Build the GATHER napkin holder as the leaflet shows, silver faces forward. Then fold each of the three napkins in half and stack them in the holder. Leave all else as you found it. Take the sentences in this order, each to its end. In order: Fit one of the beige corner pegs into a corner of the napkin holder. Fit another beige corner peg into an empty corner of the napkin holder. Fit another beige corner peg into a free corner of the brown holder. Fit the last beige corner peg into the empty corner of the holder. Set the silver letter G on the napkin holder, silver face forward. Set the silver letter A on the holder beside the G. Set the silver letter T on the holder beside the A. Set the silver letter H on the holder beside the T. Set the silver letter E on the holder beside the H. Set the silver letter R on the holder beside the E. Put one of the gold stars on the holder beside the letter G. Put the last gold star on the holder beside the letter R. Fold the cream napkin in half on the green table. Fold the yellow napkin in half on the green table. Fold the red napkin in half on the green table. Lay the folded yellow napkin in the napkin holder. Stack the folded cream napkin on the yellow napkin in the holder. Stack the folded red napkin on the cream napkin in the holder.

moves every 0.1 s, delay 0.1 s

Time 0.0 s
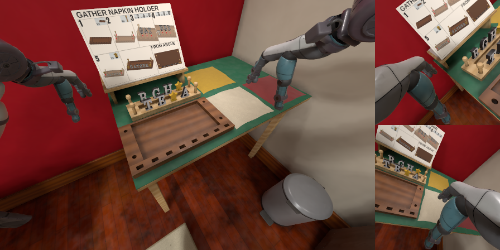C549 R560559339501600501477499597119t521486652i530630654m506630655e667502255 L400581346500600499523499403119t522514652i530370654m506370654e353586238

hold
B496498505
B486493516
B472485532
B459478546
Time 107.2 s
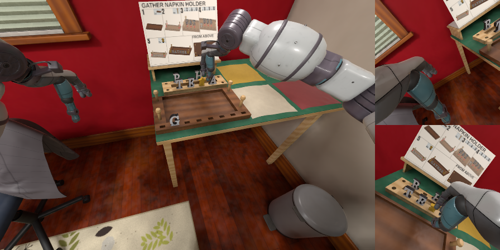C548 R525582407498600507476493597027t522534653i530582654m506582654e626553316 L400581346500600499523499403119t522514652i530370654m506370654e353586238

R518501530
R517502528
R515506525
R511514517e500502499
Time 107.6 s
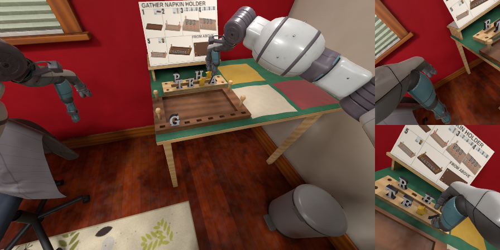C549 R533582420499600506476494597027t522534653i530582654m506582654e625553317 L400581346500600499523499403119t522514652i530370654m506370654e353586238

R506522509
R503524503
R500524501
R500521500
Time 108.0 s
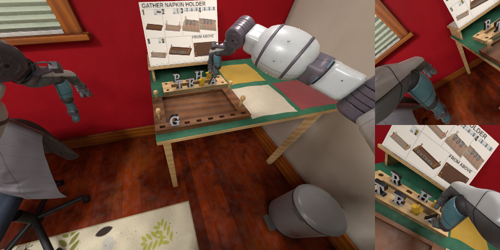C549 R537590426499600506476494597027t522534653i530582654m506582654e624556317 L400581346500600499523499403119t522514652i530370654m506370654e353586238

R500519500
R500516500
R500514499
R500508500
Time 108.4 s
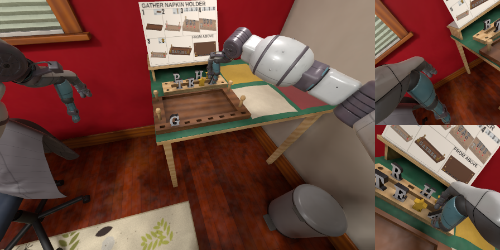C549 R537598426499600507476493597027t522534653i530582654m506582654e624559316 L400581346500600499523499403119t522514652i530370654m506370654e353586238

hold
R500500500
hold
Rt500502500i500499500m500499500
Rt500505500i500495500m500495500
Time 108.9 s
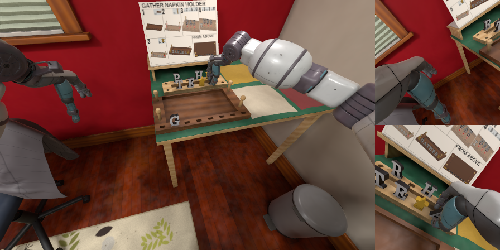C549 R537600426499600507476493597027t522534653i530582654m506582654e624560316 L400581346500600499523499403119t522514652i530370654m506370654e353586238

R499500500t500505500
Rt500505500i500495500m500495500
Rt500505500i500495500m500495500
Rt500505500i500495500m500495500
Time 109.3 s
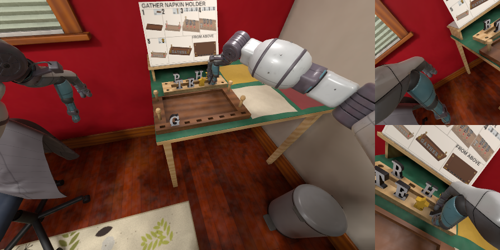C549 R537600426499600507476493597016t522540653i530576655m506576654e624560316 L400581346500600499523499403119t522514652i530370654m506370654e353586238

Rt500505500i500495500m500495500
Rt500502499i500499500m500500499
Rt500506498i500497499m500500499
Rt500509497i500495498m500498499
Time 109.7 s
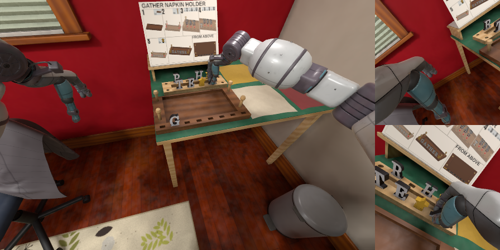C549 R537600426499600507476493597012t522542654i530574655m506574654e624560316 L400581346500600499523499403119t522514652i530370654m506370654e353586238

Rt500510497i500494498
Rt501510497i500494498m501496499
hold
hold
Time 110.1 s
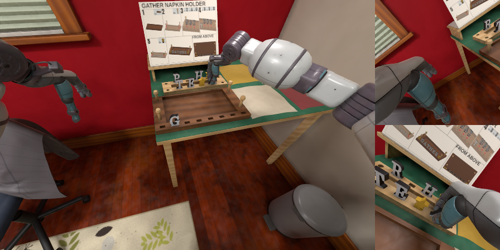C549 R537600426499600507476493597010t521544653i530573655m506574655e624560316 L400581346500600499523499403119t522514652i530370654m506370654e353586238

R500495500
R500489500e501493501
R500484500e501491502
R500482500e501493501
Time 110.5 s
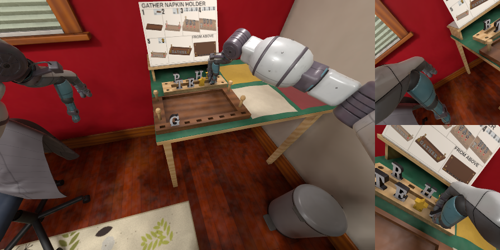C549 R537597426499600507476493597010t522544653i530573655m506574655e624559316 L400581346500600499523499403119t522514652i530370654m506370654e353586238

R499481499e500493502
R497479496e501492501
R495481489e502493500
R492486483e504495498
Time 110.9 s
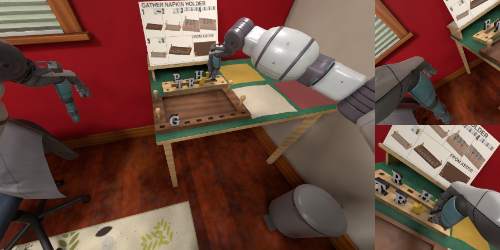C549 R536589425499600507476493597010t522544653i530573655m506574655e625556317 L400581346500600499523499403119t522514652i530370654m506370654e353586238

R489492477
R487498473
R486501471500500500500
R486502469
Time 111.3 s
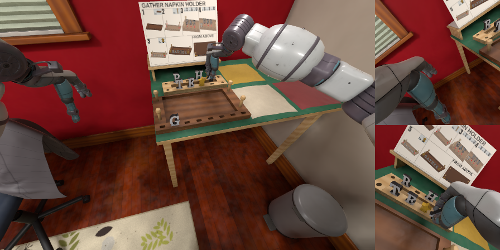C549 R532586417499600507476493597010t522544653i530573655m506574655e627555316 L400581346500600499523499403119t522514652i530370654m506370654e353586238

R485501468500500500500
R484501467e505500496
R483501466501500500500e504500497
R483501465e503501497
